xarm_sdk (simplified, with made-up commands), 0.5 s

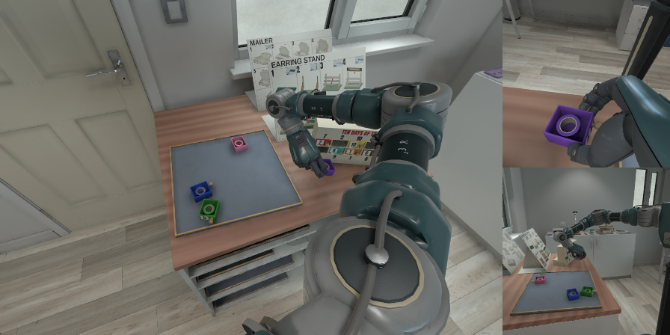R 244 -559 913, -34 -37 -87, -73 68 0, 43, tips 16 17 124, 24 75 125, 7 75 126, -10 43 56, -22 42 51. Base. Head -50 48. Camera 103 -67 1421, 43 -51 -74, -77 -64 0
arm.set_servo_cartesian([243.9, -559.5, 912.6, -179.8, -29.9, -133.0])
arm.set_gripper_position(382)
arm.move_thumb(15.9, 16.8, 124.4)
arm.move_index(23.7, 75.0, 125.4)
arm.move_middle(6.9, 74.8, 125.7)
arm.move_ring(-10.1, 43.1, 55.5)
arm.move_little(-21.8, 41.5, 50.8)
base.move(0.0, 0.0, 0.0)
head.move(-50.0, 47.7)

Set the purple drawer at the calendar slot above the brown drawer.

arm.set_servo_cartesian([204.6, -594.2, 916.3, -180.1, -30.1, -112.1])
arm.set_gripper_position(250)
arm.move_thumb(16.9, 37.8, 119.4)
arm.move_index(22.6, 63.7, 123.3)
arm.move_middle(6.5, 64.1, 123.0)
arm.move_ring(-10.2, 43.4, 55.3)
arm.move_little(-21.4, 41.5, 50.8)
base.move(-0.1, -0.1, 0.0)
